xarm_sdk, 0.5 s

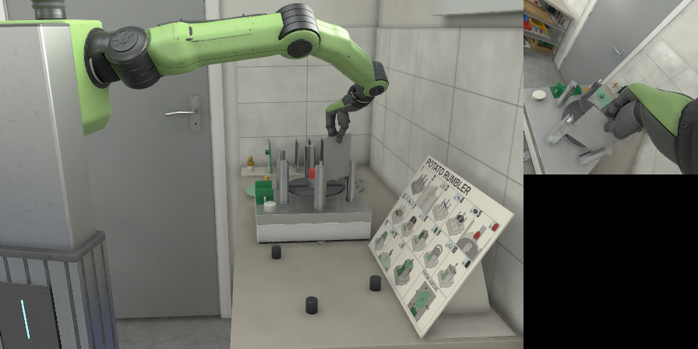R 455 -579 1055, 21 1 -98, 70 70 16, 0, tips 15 40 123, 23 53 125, 6 53 125, -11 43 56. Base. Camera -878 -633 1360, 94 19 -30, 20 -98 -2
arm.set_servo_cartesian([455.0, -578.6, 1054.8, 171.0, 7.8, 133.9])
arm.set_gripper_position(0)
arm.move_thumb(15.4, 40.4, 123.3)
arm.move_index(23.2, 53.3, 125.0)
arm.move_middle(6.3, 53.2, 124.7)
arm.move_ring(-10.8, 42.7, 55.9)
base.move(0.0, 0.0, 0.0)

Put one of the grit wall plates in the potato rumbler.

arm.set_servo_cartesian([455.6, -578.7, 1000.7, 171.0, 7.8, 133.9])
arm.move_thumb(23.4, 88.4, 89.3)
arm.move_index(16.5, 23.3, 106.0)
arm.move_middle(3.3, 25.5, 104.7)
arm.move_ring(-10.8, 42.8, 55.8)
